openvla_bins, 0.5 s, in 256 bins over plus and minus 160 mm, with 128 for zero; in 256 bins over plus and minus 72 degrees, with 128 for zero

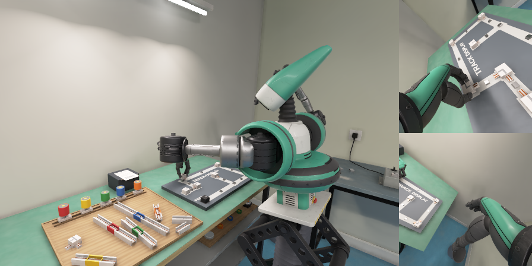R 392 -178 1287, -3 98 21, -75 -16 64, 96, tips 15 -12 123, 21 106 124, 4 106 125, -13 107 122, -28 104 102. L -93 229 1176, -1 98 19, -67 14 -73, 23, tips 15 -29 124, 23 -68 125, 6 -67 124, -10 -42 56, -22 -42 51. Base. Camera 1351, 3 -98 -21

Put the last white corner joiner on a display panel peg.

128 128 128 128 128 128 255 128 128 128 128 128 128 128 128 128 128 128 128 128 128 128 126 129 128 131 127 130 23 128 128 128 128 128 128 128 128 128 128 128 128 128 128 128 128 128 128
